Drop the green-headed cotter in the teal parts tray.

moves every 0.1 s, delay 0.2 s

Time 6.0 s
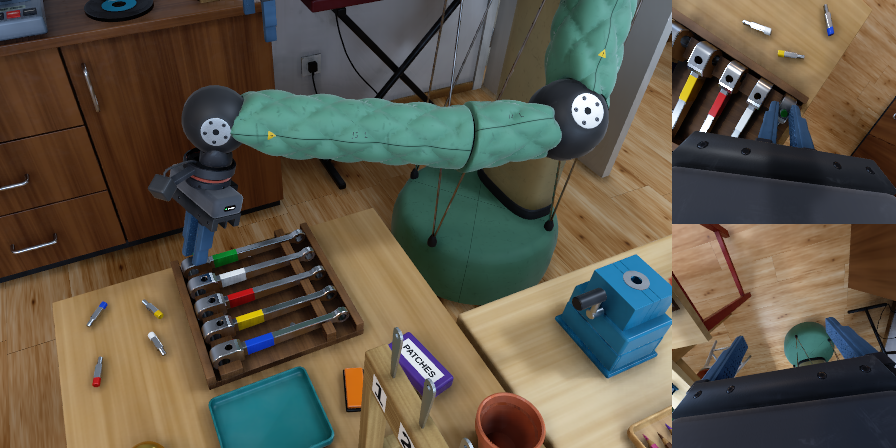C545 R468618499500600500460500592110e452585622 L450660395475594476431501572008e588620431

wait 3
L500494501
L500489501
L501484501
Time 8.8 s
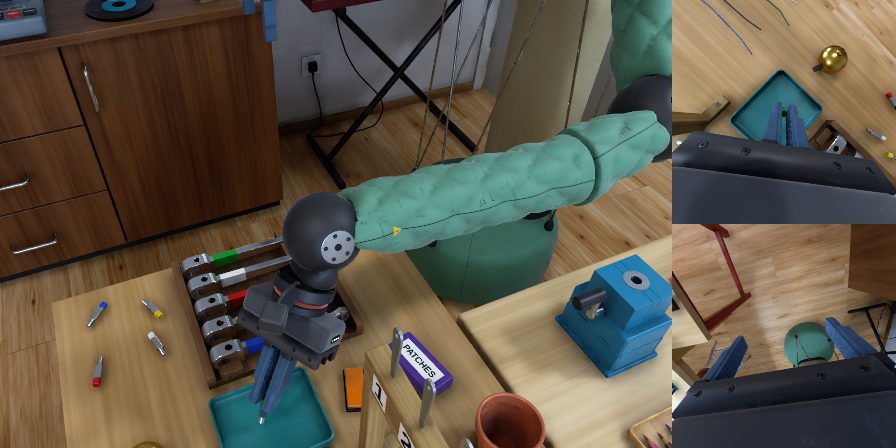C545 R468618499500600500460500592110e452584622 L481659335468582453418500557008e612612419

hold
hold
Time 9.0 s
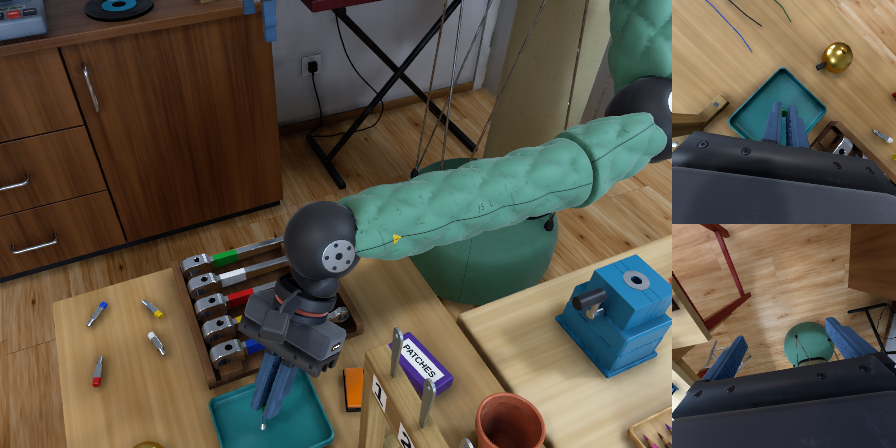C545 R468618499500600500460500592110e452584622 L481661335468582453418500557008e612612420

hold
hold
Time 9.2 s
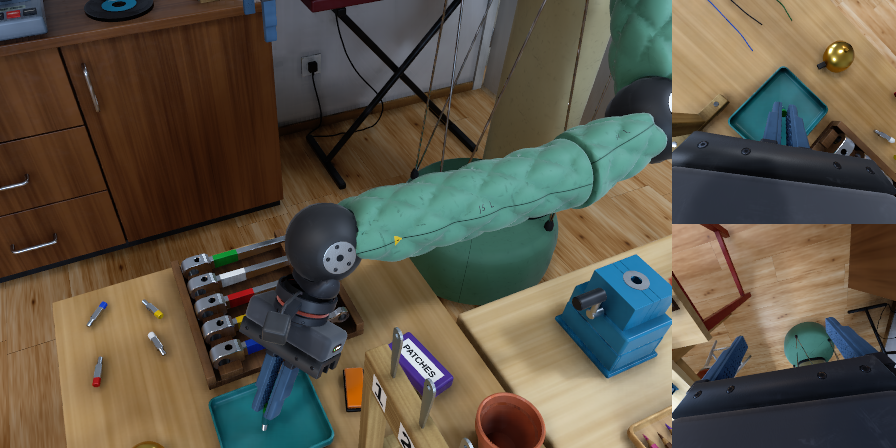C545 R468618499500600500460500592110e452584622 L481661335468582453418500557008e612612420

L499498502
hold
hold
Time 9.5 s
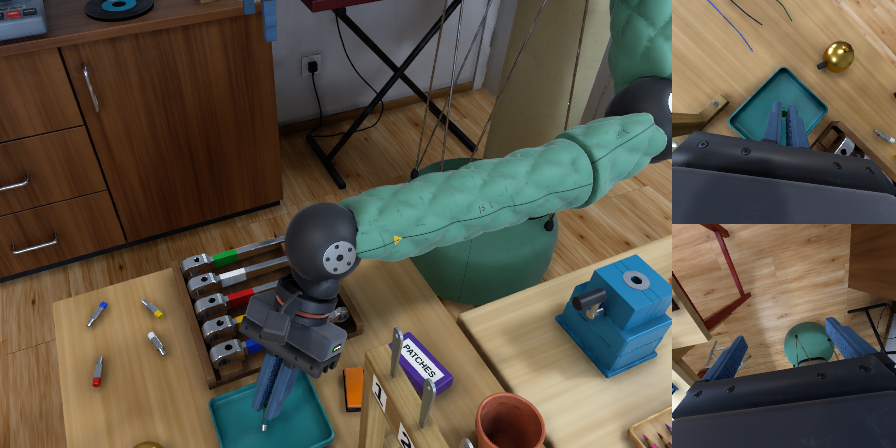C545 R468618499500600500460500592110e452584622 L481661335468582453418500557008e612612420

hold
L501497501500500501522
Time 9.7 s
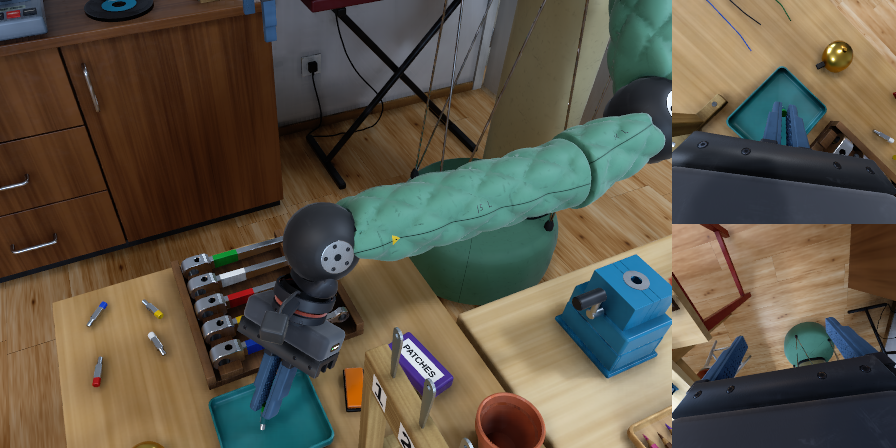C545 R468618499500600500460500592110e452584622 L481661335468582453418500557008e612612420

hold
hold
hold
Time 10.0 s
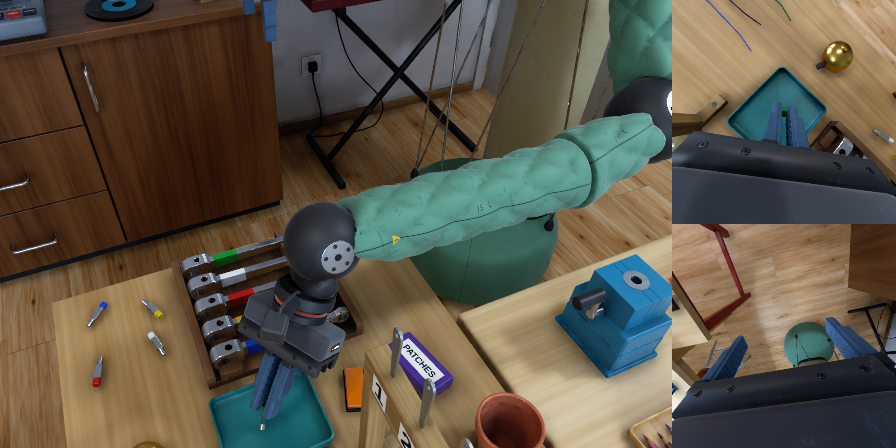C545 R468618499500600500460500592110e452584622 L481661335467582453418499557023e612613420

L501494502
L502488503
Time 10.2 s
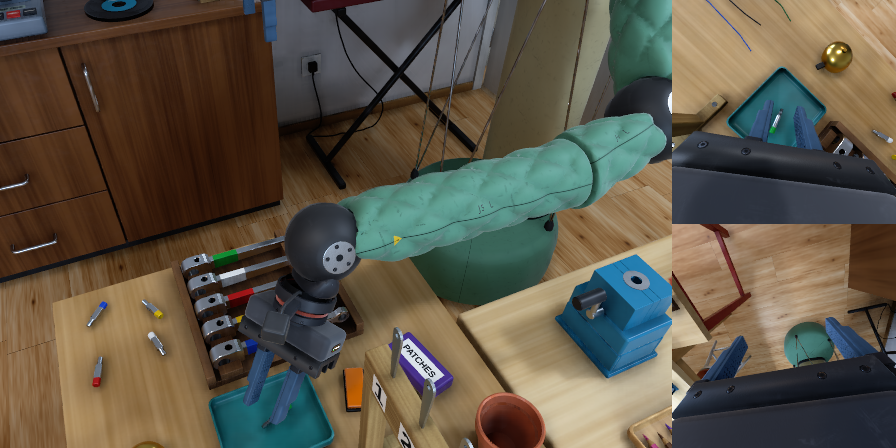C545 R468618499500600500460500592110e452584622 L481661335467582453418499557030e612613420

L504479504
L504471506
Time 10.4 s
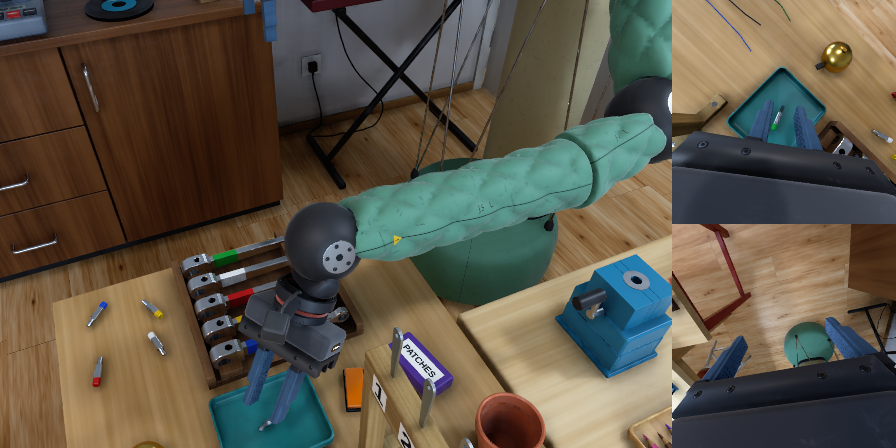C545 R468618499500600500460500592110e452584622 L481660335467582453418499557030e613612419

L506464508
L507457511e503488492
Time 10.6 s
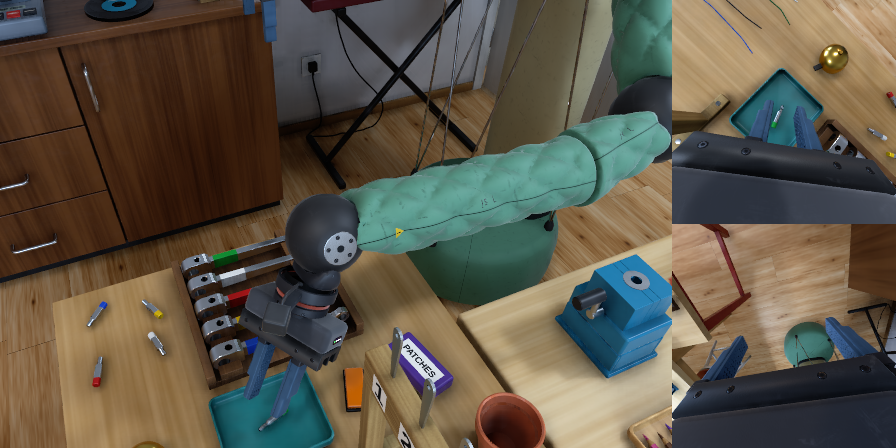C545 R468618499500600500460500592110e452584622 L481657336467582453418499557030e614612419

L508456512
L507460511
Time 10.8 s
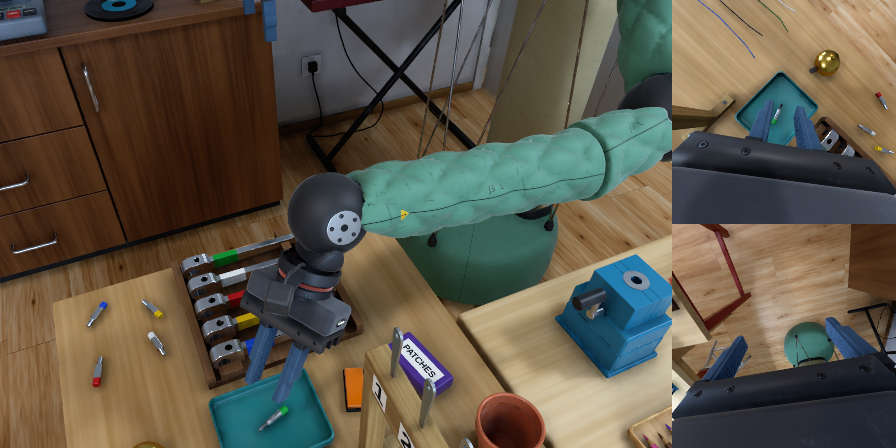C545 R468618499500600500460500592110e452585622 L483648338467582453418499557030e618608416

L506470509
L504479506
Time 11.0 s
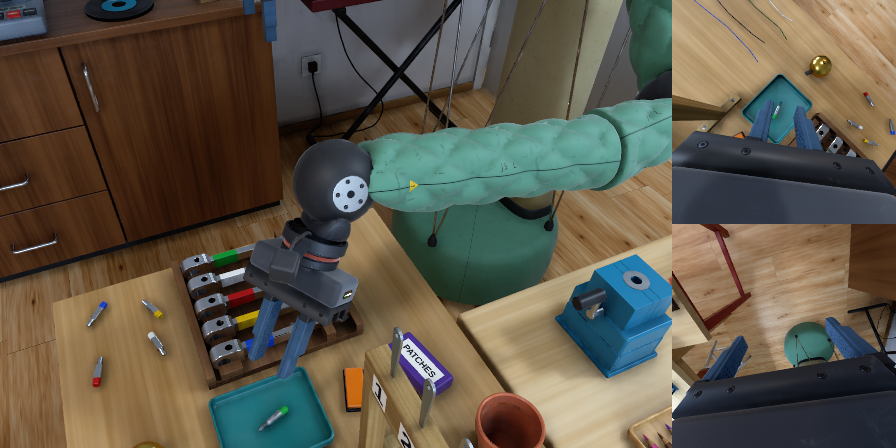C545 R468618499500600500460500592110e452585622 L485639340467582453418499557030e620605415

L503486504
hold
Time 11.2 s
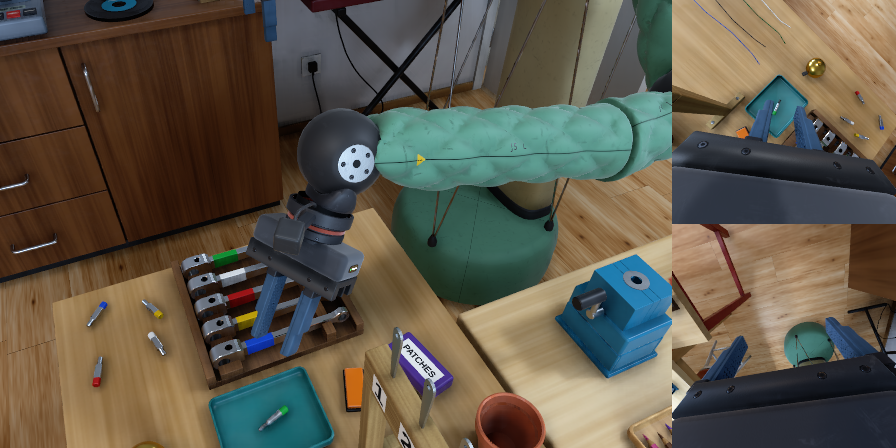C545 R468618499500600500460500592110e452585622 L485633342467582453418499557030e621604414

hold
hold
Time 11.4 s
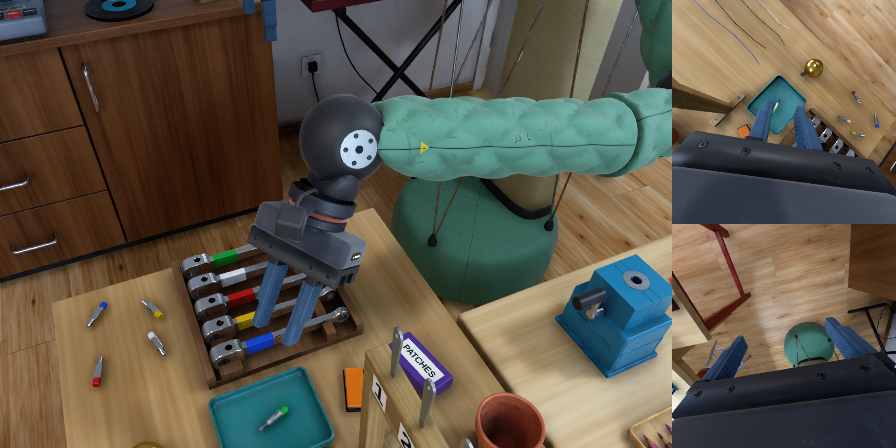C545 R468618499500600500460500592110e452585622 L486631342467582453418499557030e622604414

hold
hold
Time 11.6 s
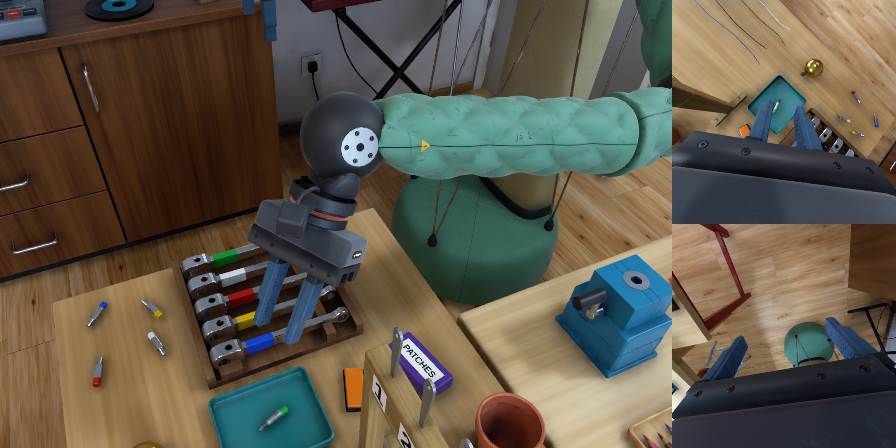C545 R468618499500600500460500592110e452585622 L486631342467582453418499557030e622604414

hold
hold
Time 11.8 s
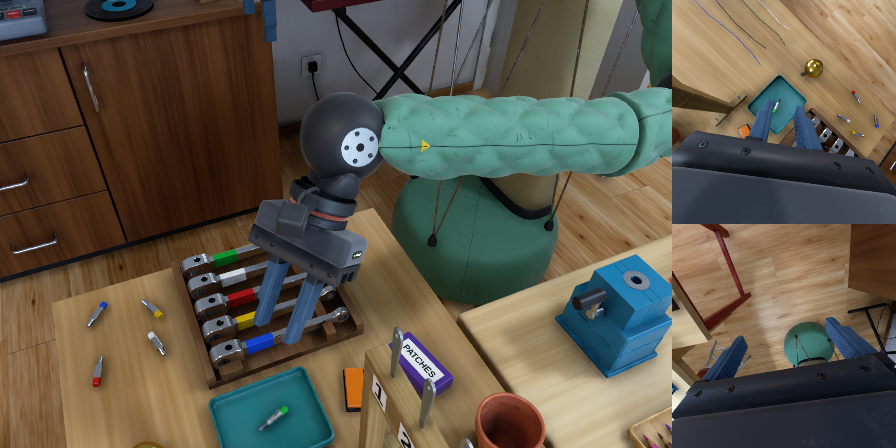C545 R468618499500600500460500592110e452585622 L486631342467582453418499557030e622604414

hold
hold
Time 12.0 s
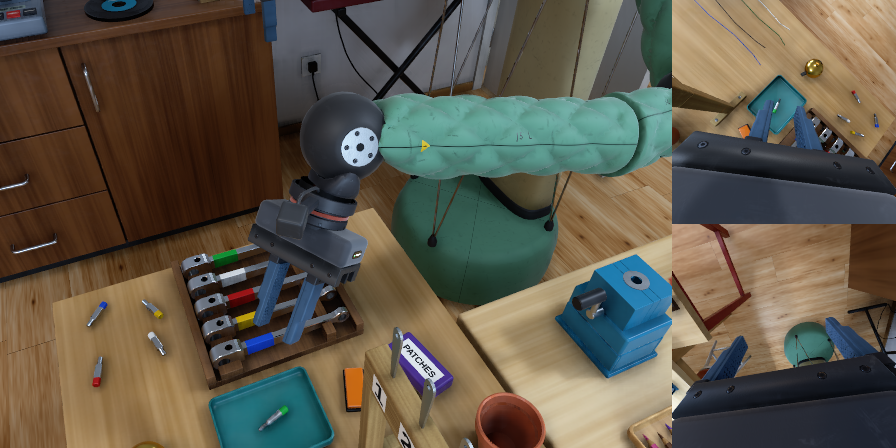C545 R468618499500600500460500592110e452585622 L486631342467582453418499557030e622604414

hold
hold
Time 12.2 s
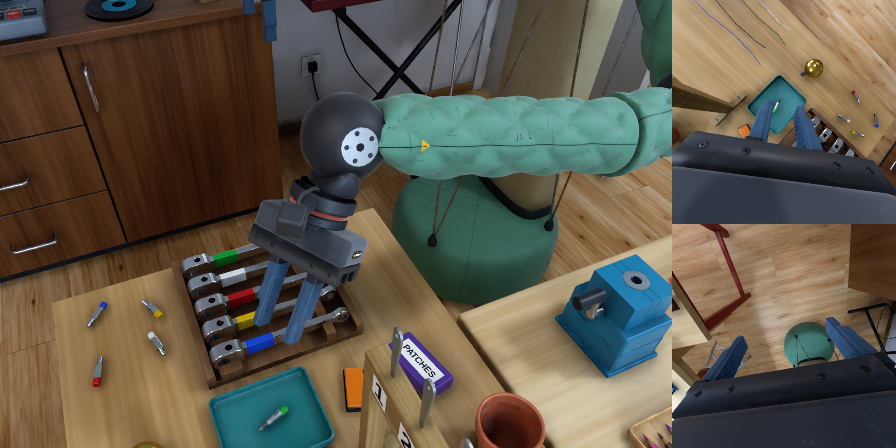C545 R468618499500600500460500592110e452585622 L486631342467582453418499557030e622604414

done
